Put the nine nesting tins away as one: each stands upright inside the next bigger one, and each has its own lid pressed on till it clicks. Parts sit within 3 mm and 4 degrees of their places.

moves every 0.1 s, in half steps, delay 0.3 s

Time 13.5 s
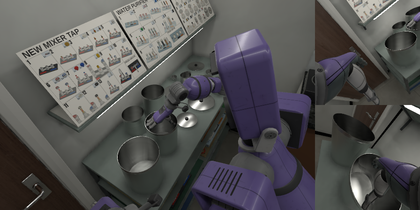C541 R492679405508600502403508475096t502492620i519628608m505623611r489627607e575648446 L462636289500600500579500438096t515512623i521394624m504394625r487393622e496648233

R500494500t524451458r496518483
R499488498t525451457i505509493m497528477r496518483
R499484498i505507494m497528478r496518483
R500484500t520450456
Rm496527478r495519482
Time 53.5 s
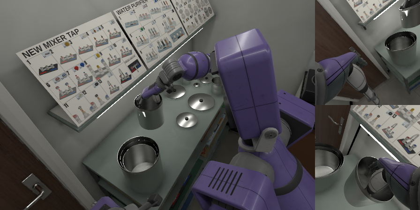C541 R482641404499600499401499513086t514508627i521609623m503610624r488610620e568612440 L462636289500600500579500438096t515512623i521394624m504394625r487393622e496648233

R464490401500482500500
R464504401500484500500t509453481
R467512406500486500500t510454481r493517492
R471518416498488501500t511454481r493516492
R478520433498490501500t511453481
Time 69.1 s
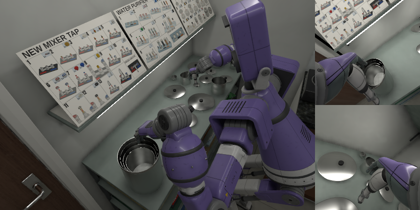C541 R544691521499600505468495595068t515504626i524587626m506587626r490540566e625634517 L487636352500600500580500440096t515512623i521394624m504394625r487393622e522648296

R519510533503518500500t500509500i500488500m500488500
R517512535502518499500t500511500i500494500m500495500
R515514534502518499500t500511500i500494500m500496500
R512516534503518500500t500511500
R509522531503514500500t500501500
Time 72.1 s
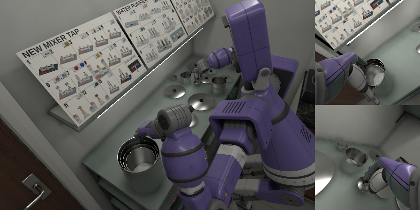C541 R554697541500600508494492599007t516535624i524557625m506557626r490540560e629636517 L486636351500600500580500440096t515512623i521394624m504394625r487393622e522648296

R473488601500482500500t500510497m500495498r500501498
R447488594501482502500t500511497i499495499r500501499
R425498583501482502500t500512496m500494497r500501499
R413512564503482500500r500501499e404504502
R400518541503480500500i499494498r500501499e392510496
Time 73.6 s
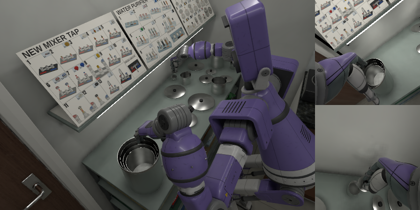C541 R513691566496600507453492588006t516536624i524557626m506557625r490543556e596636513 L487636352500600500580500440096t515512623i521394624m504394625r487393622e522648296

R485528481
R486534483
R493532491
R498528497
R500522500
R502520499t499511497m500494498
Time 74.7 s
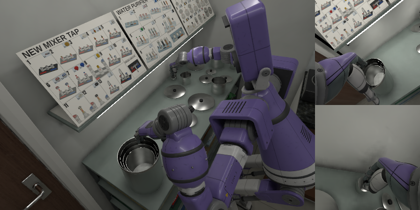C541 R511700563496600508453491588006t515536624i524557626m506557626r490543556e594640512 L487636351500600500580500440096t515512623i521394624m504394625r487393622e522648296

R500500500
R504480502
R518462516500498500500
R539456530500496500500
R565466540500494500500
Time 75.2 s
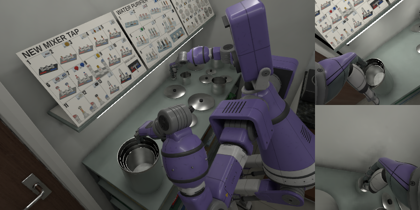C541 R511697563496600507453492588007t515536624i524557625m506557626r490543556e594639512 L486636352500600500580500440096t515512623i521394624m504394625r487393622e522648296

R588480540500494500500
R604488528
R606492508
R610494497498504501500
R609494493497506500500
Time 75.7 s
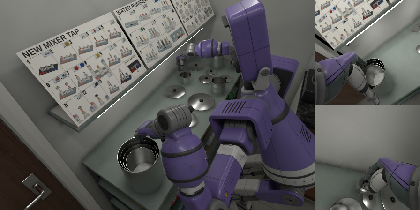C541 R533691572496600507450492586007t515536624i524557625m506557626r490543556e613636516 L486636352500600500580500440096t515512623i521394624m504394625r487393622e522648296

R610490494499506498500
R610486497500506500500
R608482504499506498500
R609482508499508498500
R610484507499508498500
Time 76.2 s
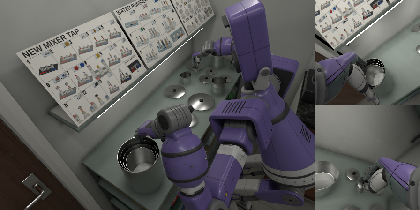C541 R560688571496600508454491588007t515536624i524557625m506557626r490543556e643635514 L487636352500600500580500440096t515512623i521394624m504394625r487393622e522648296

R608486504499508498500
R609486503498508501500
R608486501498508501500
R609484503499508498500e562512453 Le500502500
R607484509499508498500
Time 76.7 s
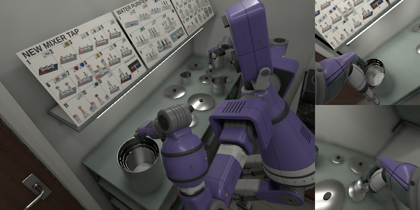C541 R594683572496600508461492592007t515536624i524557625m506557626r490543556e665636504 L486636352500600500580500440096t515512623i521394624m504394625r487393622e522648296

R603490523500510500500
R603500536500510500500
R588510540500508500500
R575514540500508500500e504504492
R553518532e499508498
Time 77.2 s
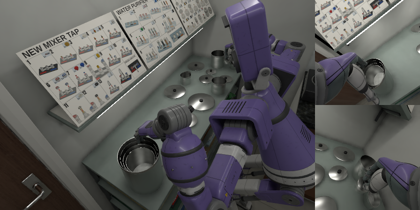C541 R620681577497600508468492594007t515536624i524557625m506557626r490543556e678638493 L487636351500600500580500440096t515512623i521394624m504394625r487393622e522648296

R535520521500504497500t501511497m500493497
R516512510
hold
hold
hold
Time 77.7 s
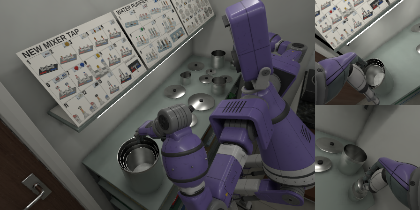C541 R633685584498600507472492596007t515535625i524557625m507557626r490543556e678639493 L487636352500600500580500440096t515512623i521394624m504394625r487393622e522648296

hold
R501508502496500498500
R504516505493500495500
R501522504
R500522500
R500514500
hold
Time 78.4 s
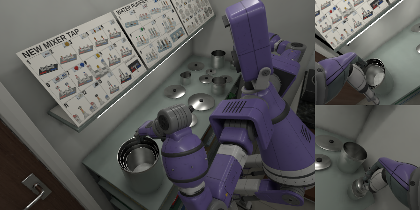C541 R633688585501600505472496596007t515535625i524557625m507557626r490543556e677639494 L487636352500600500580500440096t515512623i521394624m504394625r487393622e522648296

hold
hold
R500514500
R500530500
R500534500
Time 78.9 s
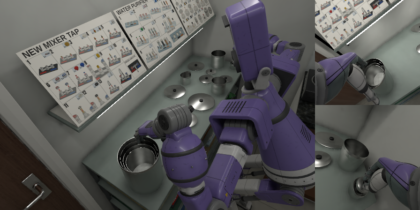C541 R633690585501600505472496596007t515535625i524557625m507557626r490543556e677639494 L486636352500600500580500440096t515512623i521394624m504394625r487393622e522648296

R500532500
R500526500
R500520500
hold
R502504499
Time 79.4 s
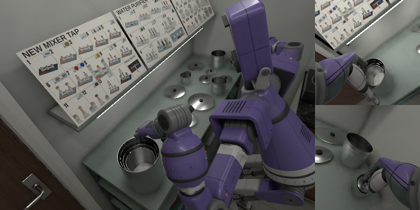C541 R633699585501600505472496596007t515535625i524557625m507557626r490543556e676638495 L487636352500600500580500440096t515512623i521394624m504394625r487393622e522648296

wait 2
R500502500t501506498i499497499m499497498
R500498500t499500500i500499500m500499500
Rt500499500i500501500m500501500
Rt500499500i500502500m501502500
Rt500498500i500503500m500502500
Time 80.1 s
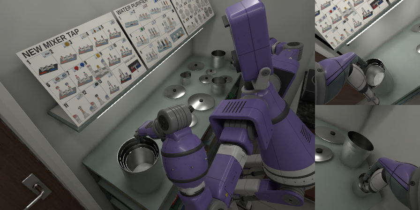C541 R633699585501600505472496596009t515534625i524557626m507558626r490543556e676638495 L486636352500600500580500440096t515512623i521394624m504394625r487393622e522648296

Rt500498500i500503500m500503500
hold
R500492500m500503500
R498472497
R487456487t500498500i500502500m500504500r500499503e508506488
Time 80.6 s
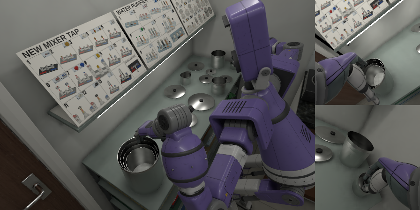C541 R633699585501600505472496596015t515531625i524561626m507561626r490543556e676638495 L487636352500600500580500440096t515512623i521394624m504394625r487393622e522648296

R461454464500498500500t500494500i500506500m500506500r500499505
R436458446500496500500r500499505
R416468439500494500500r500499505
R408482448501492502500m499500499r500499505
R396494465500492503500t500500499r500499504
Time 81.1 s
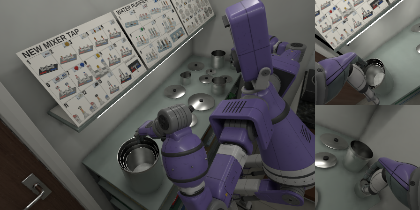C541 R623688576500600506470495595026t515526625i524567626m507568626r490542561e678639492 L487636351500600500580500440096t515512623i521394624m504394625r487393622e522648296

R392504483498494501500
R390512500500494500500
R392518512501494502500
R391520517501494502500
R391520517501494502500
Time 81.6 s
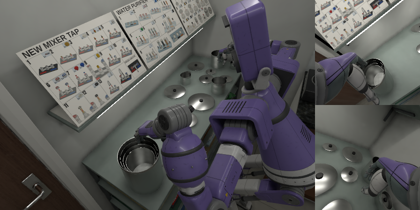C541 R597687570499600506465494593026t515526624i524567626m506567625r490540566e668637501 L487636352500600500580500440096t515512623i521394624m504394625r487393622e522648296

R390520516501494502500e411494542
R390520516501494502500e402494537
R390516516501494502500e403496529
R390518516501494502500e399502521
R396516516504494502500e397506515
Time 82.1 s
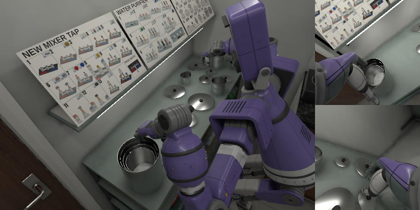C541 R567693574498600506460494591026t515526624i524567626m506567625r490540566e644635513 L487636352500600500580500440096t515512623i521394624m504394625r487393622e522648296

R406516516502494503500
R429520513501496502500
R458520508
R481510505
hold
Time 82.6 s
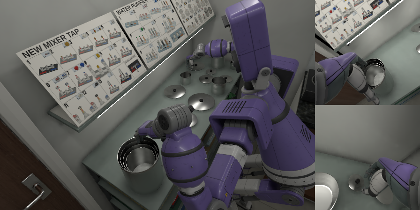C541 R539699578497600506455493589026t515526624i524567626m506567625r490540566e618637517 L486636352500600500580500440096t515512623i521394624m504394625r487393622e522648296

R500500500501498502500
hold
hold
R500512500
R500524500t500502500i500496499m500498500
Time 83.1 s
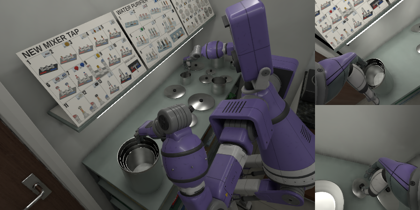C541 R538699579496600507455492589026t515526624i524567626m506567625r490540566e615638517 L487636352500600500580500440096t515512623i521394624m504394625r487393622e522648296

R500530500t500504500i500494499m500496500
R500526500i500495500m500496500
R500516500t500503500i500496500m500496500
Rt500503500i500496500m500496500
Rt500503500i500495500m500496500
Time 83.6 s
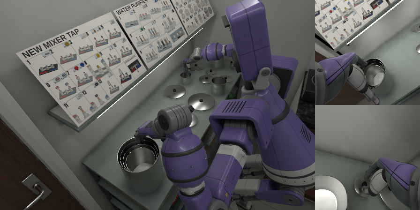C541 R538705579496600507454492589019t515529624i524562625m506564625r490540566e614641516 L486636352500600500580500440096t515512623i521394624m504394625r487393622e522648296

Rt500504500i500496500m500495500
Rt500504500i499495500m500495500
Rt500504500i499495500m501500500
R501502502t500503499i499499499m500499499
Rt500507498i499498498m500496498r500500499
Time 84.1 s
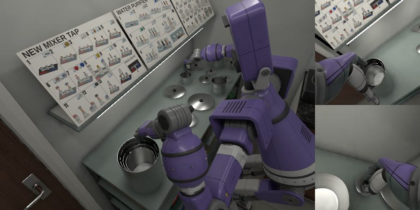C541 R538705579496600507454492589010t515532624i524557626m506558626r490540566e614641516 L487636351500600500580500440096t515512623i521394624m504394625r487393622e522648296

R501498502t501510497i499496498m499495498r500500497
R506482498t500507498i499496499m500496498
R513462494500502500500r500500497
R542454485500506500500r500500497
R571456474500508500500
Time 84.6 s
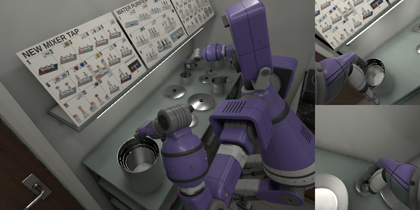C541 R539703578496600507455492589009t515533624i524556625m506558625r490540563e615640516 L486636352500600500580500440096t515512623i521394624m504394625r487393622e522648296

R593464475500510500500t501507498r500500497
R600472482500510500500t501509497m500496498
R604478489499510498500t501510497i499496498m499495498r500501497
R602482496499510498500i499495498
R606480495499510498500r500501498
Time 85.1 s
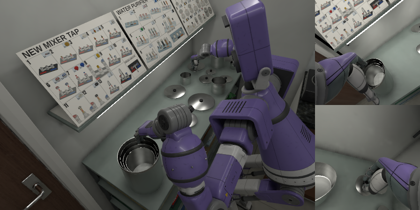C541 R561693573497600508462491592009t515534624i523556625m507558625r490541559e637636515 L487636352500600500580500440096t515512623i521394624m504394625r487393622e522648296

R603480492498508501500m500495498r500501499
R605480491498508501500r500501499
R605482491499510498500
R602484496499510498500
R601488502499510498500e561512454 Le500502500
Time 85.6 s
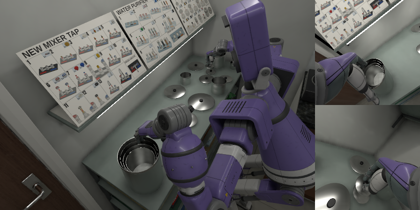C541 R586688572497600508470492595008t515534624i523556625m506558625r490542556e661636506 L487636352500600500580500440096t515512623i521394624m504394625r487393622e522648296

R601490512500510500500e550516457
R601494524500508500500
R600496538499508498500
R594496545499510498500
R587496546500510500500
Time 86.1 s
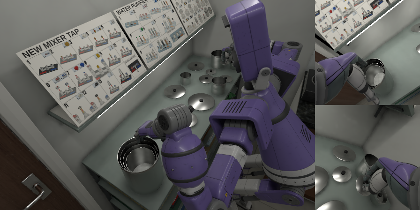C541 R614685574498600508478492597008t515534624i523556625m506558625r490543556e676639494 L487636351500600500580500440096t515512623i521394624m504394625r487393622e522648296

R583496544500508500500e502506493
R564502536500506500500
R541510523502506499500
R520508512
R505502503
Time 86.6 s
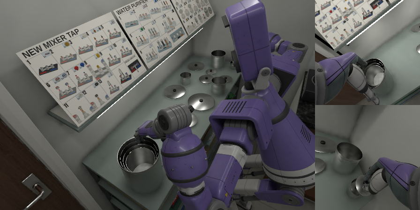C541 R638685586499600507486493599008t515534624i523556625m506558625r490543556e678639492 L487636352500600500580500440096t515512623i521394624m504394625r487393622e522648296

Rt500510497i499496499r500501500
hold
R497502500
R482508497
R465518492
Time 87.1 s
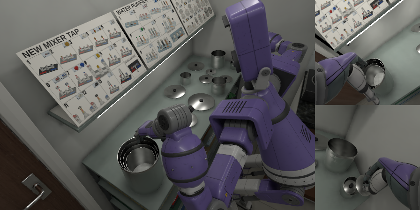C541 R640685587499600508487492599008t515534624i523556625m506558625r490543556e678639492 L487636352500600500580500440096t515512623i521394624m504394625r487393622e522648296

R465530492
R475536494
R486532496
R496524498
R500520500
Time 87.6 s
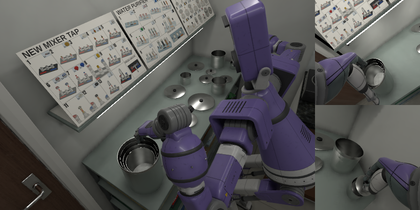C541 R633692585500600508487492599008t515534624i523556625m506558625r490543556e677639494 L486636352500600500580500440096t515512623i521394624m504394625r487393622e522648296

R500518500
R500518500498500501500
hold
hold
R501498502
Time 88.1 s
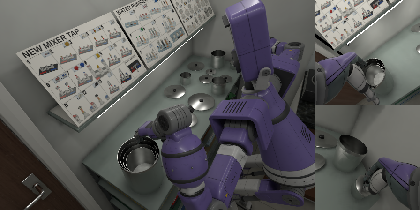C541 R633695585498600508487492599008t514535624i523556625m506559625r490543556e676638494 L487636351500600500580500440096t515512623i521394624m504394625r487393622e522648296

R499480498e503504495
R483462488502494499500e507508492
R465454472502488499500
R442462459500484500500
R423472451500480500500
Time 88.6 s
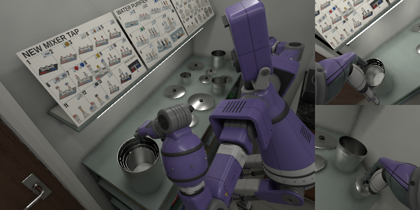C541 R630690583499600508484492598008t515534624i523556625m506558625r490543556e677639494 L487636352500600500580500440096t515512623i521394624m504394625r487393622e522648296

R414474453500478500500
R410472457498478501500
R405472461498478501500
R403474465500478500500
R401474466500480500500
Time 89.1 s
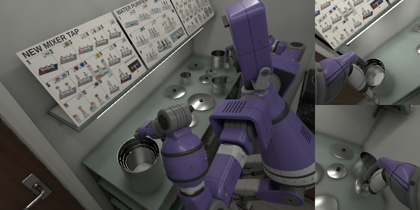C541 R610682572498600508468492594008t515534624i523556625m506558625r490543556e676638495 L487636352500600500580500440096t515512623i521394624m504394625r487393622e522648296

R400476467498480501500
R404478469498480501500
R401478469500482500500
R401478469500484500500
R402478470500484500500t500508498
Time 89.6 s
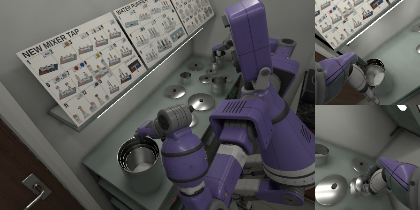C541 R581675562496600507448492585008t515534624i523556625m506558625r490543556e665635504 L487636352500600500580500440096t515512623i521394624m504394625r487393622e522648296

R401480469498482501500e434480529 Le500498500
R403484467500484503500
R402490470501484502500
R403504475500486500500
R408510481500486500500
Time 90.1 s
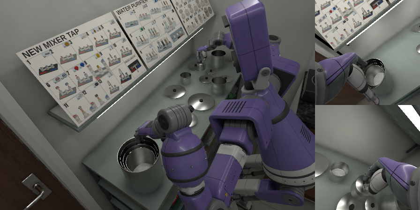C541 R554670553495600506436492576008t515534624i523556625m506558625r490543556e647631512 L487636352500600500580500440096t515512623i521394624m504394625r487393622e522648296

R422514488501488502500
R445518492501492502500
R466518496
R484512500
hold
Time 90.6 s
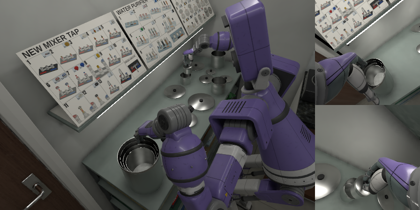C541 R533674549494600505428492569008t515534624i523556625m506558625r490543556e629630516 L486636352500600500580500440096t515512623i521394624m504394625r487393622e522648296

hold
hold
R503510500
R506520501497498500500
R504524499
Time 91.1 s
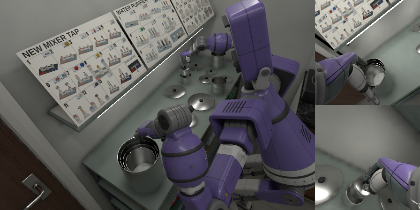C541 R532675549494600506428492569008t515534624i523556625m506558625r490543556e627631516 L487636352500600500580500440096t515512623i521394624m504394625r487393622e522648296

R502520499
R500510500
hold
R500500500
hold
